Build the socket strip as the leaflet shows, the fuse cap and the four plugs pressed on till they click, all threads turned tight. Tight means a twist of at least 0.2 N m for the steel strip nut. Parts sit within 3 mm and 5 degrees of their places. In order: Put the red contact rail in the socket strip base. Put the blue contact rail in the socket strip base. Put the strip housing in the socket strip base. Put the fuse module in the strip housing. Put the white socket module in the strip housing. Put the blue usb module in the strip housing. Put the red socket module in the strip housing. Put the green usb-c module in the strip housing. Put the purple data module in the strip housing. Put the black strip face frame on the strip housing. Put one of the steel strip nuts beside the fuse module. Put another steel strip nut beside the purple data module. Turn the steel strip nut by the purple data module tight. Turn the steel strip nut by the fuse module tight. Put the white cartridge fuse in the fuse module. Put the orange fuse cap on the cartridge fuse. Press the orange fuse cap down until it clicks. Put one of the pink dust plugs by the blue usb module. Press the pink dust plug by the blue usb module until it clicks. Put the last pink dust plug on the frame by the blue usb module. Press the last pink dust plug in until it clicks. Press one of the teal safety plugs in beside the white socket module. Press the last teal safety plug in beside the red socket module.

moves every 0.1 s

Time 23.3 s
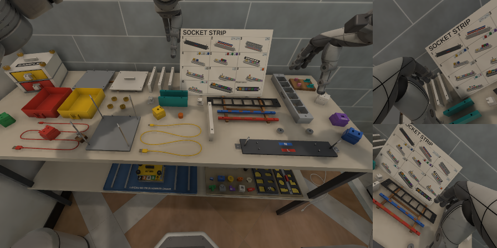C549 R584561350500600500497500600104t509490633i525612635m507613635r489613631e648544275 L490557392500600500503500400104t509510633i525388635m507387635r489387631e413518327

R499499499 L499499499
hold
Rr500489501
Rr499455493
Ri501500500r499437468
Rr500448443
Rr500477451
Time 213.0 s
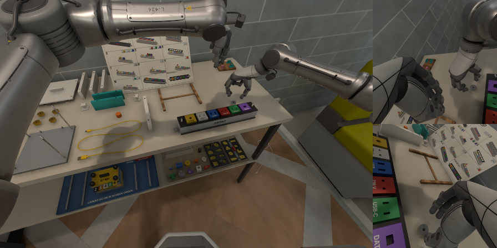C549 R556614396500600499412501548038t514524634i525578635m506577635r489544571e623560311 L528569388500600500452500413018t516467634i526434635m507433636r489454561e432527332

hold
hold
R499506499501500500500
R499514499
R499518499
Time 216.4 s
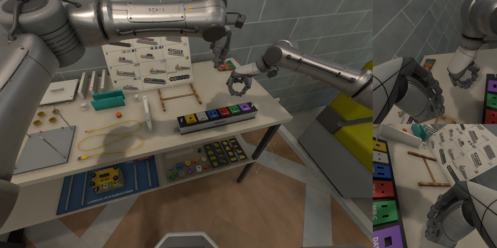C549 R556608396500600500412500548018t516532634i526564635m507568635r489545564e624558311 L528569388500600500452500413018t516468634i526434635m507433636r489454561e432527333

R499476499t500508498r500501497
R499486499t500508498m500495498
R499493499t500508498r500501498
Rt500508498
Rt500509498
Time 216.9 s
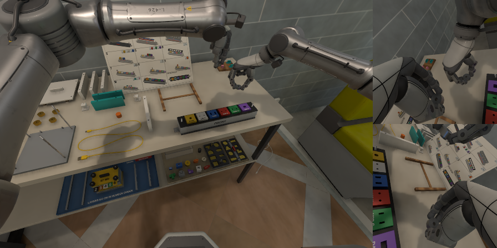C549 R556602396500600500412500548018t516532634i525564635m507567635r489546560e624554311 L528569388500600500452500413018t516468634i526434635m507433636r489454561e432527333

Rt500509498
Rt500508498
Rt500508498 B500500501
Rt500508498 B497497508
Rt500509498 B492493521
Rt500509498 B487488535
Rt500508498 B484483548
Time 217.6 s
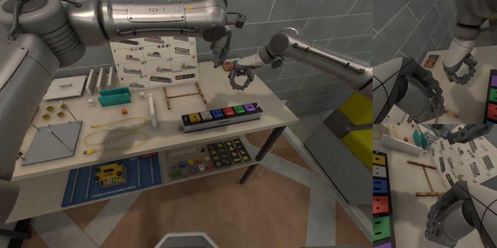C549 R556602396500600500412500548018t516532634i525564635m507567635r489546560e624554310 L528570387500600499452499413018t516468634i526434635m507433636r489454561e432527332

Rt500508498 B480479559
Rt500508498 B477477566
Rt500508498 L499500499 B476475570
Rt500508498 B476475571
Rt500508498 B477476568
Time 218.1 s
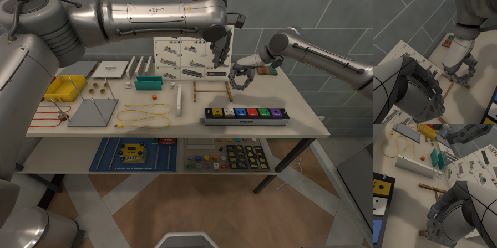C549 R556602396500600500412500548018t515532634i525564635m507567635r489546560e624555311 L528570388500600500452500413018t516468634i526434635m507433636r489454561e432527333

Rt500508498 B479478562
Rt500508498 B482481554
Rt500508498 B486486543
Rt500508498 B490490529
Rt499508498 B495495514
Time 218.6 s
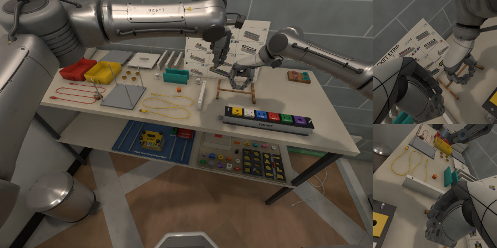C548 R556602396500600500412500548018t515532634i525564635m507567635r489546560e624555311 L528570388500600500452500413018t516468634i526434635m507433636r489454561e432527333

Rt499508498
Rt499508498
Rt499508498
Rt499508498
Rt499508498
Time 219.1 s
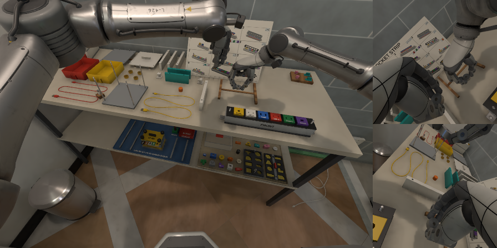C549 R556602396500600500412500548018t515532634i525564635m507567635r489546560e624555311 L528570388500600500452500413018t516468634i526434635m507433636r489454561e432527332

Rt499508498
Rt499508498m500495498
Rt499508498
Rt499508498
Rt499508498
R506498494500504500500t499508498 L502504496500496500500
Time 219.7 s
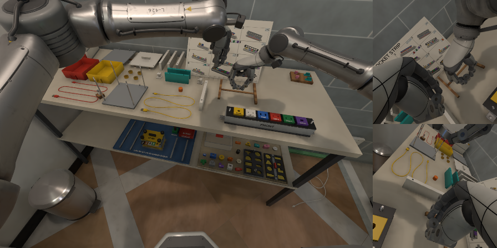C549 R556602396500600500413500549018t515532634i525564635m507567635r489546560e624555311 L528570388500600500452500412018t516468634i526434635m507433636r489454561e432527332

R515499488500509500500t499508498 L506513492501490500500
R525499483501513500500t499509498 L511519489501486500500
R531498480501516500500t499510497m499494497 L513523487501484500500t503491498m499507497
R534499478501518500500t499510497 L513525486501483500500t503490498m499508497
R533499477500518500500t499510497 L512526487501482500500t503488497m499508496r499499499
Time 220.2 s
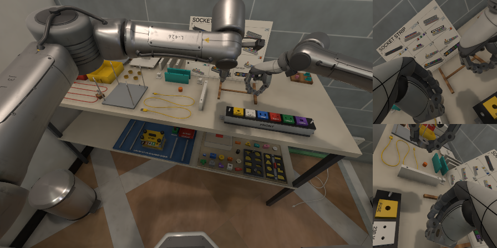C549 R572602386500600501430499572017t516532634i525564635m506567634r489546560e636551296 L535582382500600501479501402018t516468634i526434635m507433636r489454561e440532334

R533499477500518500500t499510497 L512525487501482500500t503488497
R533499478500518500500t499510497 L513525487501482501500t503489497i499503498e531511499
R534499478500518500500t499510498 L513525487501482501500t503489497i499503499e533512498
R534499478501518500500t499510498 L513524487501483500500e532514497
R533499478501518500500t499510498 L512526487501483500500
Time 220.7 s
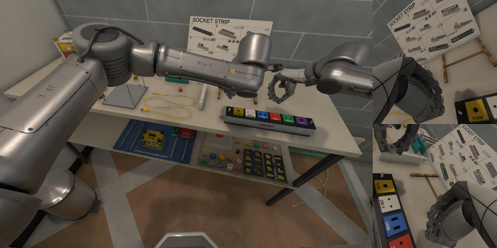C549 R591602375500600503459498591017t515532634i525564635m506567634r489546560e647544277 L542596376499600502513502401018t516467634i525434635m506433635r488453560e455538334

R533499478500518500500t499510497 L511528488501484500500
R534499478500518500500t499510497 L508525492501490500500
R534500478500518500500t498510497 L503521496500496500500
R533499478500518500500t498510497 L499513498
R533499478500518499500t498510497 L498504499
